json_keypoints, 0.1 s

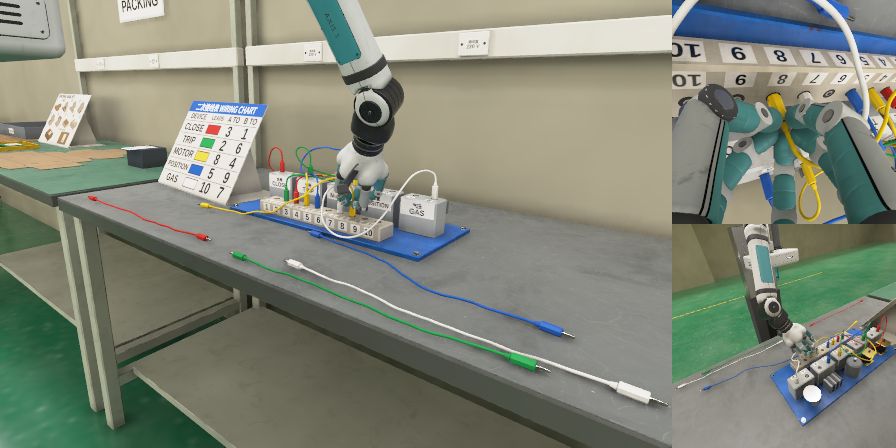R 679 -162 81, 37 43 -82, 53 62 57, 13, tips 0 -16 140, 13 -3 147, 8 11 145, -8 11 145, -13 -3 146. Camera -80 -672 302, 77 57 -29, 59 -80 2
{"arm": {"points": [634.5, -213.8, 180.1, 670.1, -172.0, 72.2, 687.5, -151.6, 90.8], "thumb": [0.0, -15.8, 139.6], "index": [13.2, -3.0, 146.7], "middle": [8.1, 10.9, 144.9], "ring": [-7.8, 11.1, 145.5], "little": [-13.3, -3.0, 146.1]}}

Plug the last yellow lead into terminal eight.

{"arm": {"points": [627.4, -218.6, 203.6, 653.9, -183.3, 88.4, 687.4, -150.0, 120.5], "thumb": [0.0, -28.8, 144.6], "index": [24.2, -7.0, 145.7], "middle": [16.1, 21.9, 145.9], "ring": [-16.8, 23.1, 145.5], "little": [-26.3, -8.0, 145.2]}}
